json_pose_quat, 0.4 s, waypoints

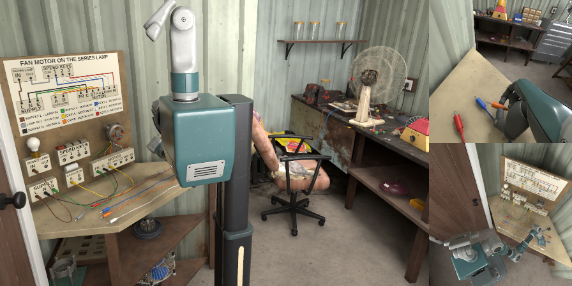R -79 -641 823, -16 -40 -90, -91 41 -2, 1, tips 17 35 106, 19 55 108, 7 45 63, -10 42 56, -22 41 51. Base. Camera 248 788 1520, -31 -88 -35, -94 34 0
{"arm": {"position": [-0.079, -0.641, 0.823], "rotation": [0.179, 0.530, -0.819, 0.126], "gripper": 0.001, "thumb": [0.017, 0.035, 0.106], "index": [0.019, 0.055, 0.108], "middle": [0.007, 0.045, 0.063], "ring": [-0.010, 0.042, 0.056], "little": [-0.022, 0.041, 0.051]}, "base": [0.000, 0.000, 0.000]}

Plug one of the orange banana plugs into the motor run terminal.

{"arm": {"position": [0.004, -0.649, 0.878], "rotation": [0.043, 0.607, -0.766, 0.206], "gripper": 0.000, "thumb": [0.018, 0.040, 0.103], "index": [0.020, 0.049, 0.105], "ring": [-0.010, 0.043, 0.056], "little": [-0.021, 0.041, 0.051]}}
